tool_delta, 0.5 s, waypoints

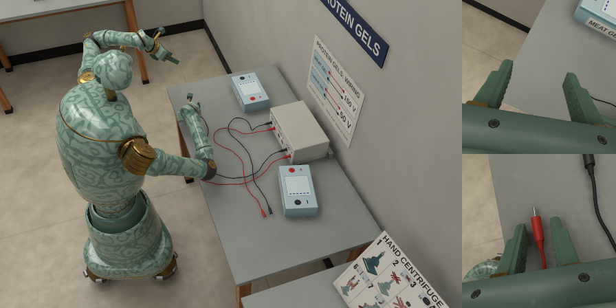R -229 1478 1491, -17 77 62, 97 1 26, 27. L -293 1261 1677, 56 74 37, 54 0 -84, 60. Base. Camera 1495, -1 76 65, 100 1 0

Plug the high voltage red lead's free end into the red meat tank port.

R499499503498500500473 L500500500 B500500500
